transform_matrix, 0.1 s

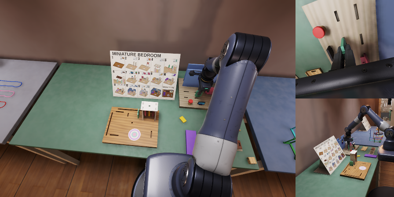R 576 -114 85, 0 0 -100, 100 0 0, 5. Base. Head 5 55. Camera 13 160 787, 57 5 -82, 10 -100 0
matrix: -0.001 1.000 -0.001 0.576 1.000 0.001 0.003 -0.114 0.003 -0.001 -1.000 0.085; gripper: 0.005
base: 0.000 0.000 0.000
head: 0.095 0.964

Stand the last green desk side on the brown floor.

matrix: -0.010 1.000 -0.002 0.575 1.000 0.010 0.003 -0.111 0.003 -0.002 -1.000 0.093; gripper: 0.000
base: 0.000 0.000 0.001
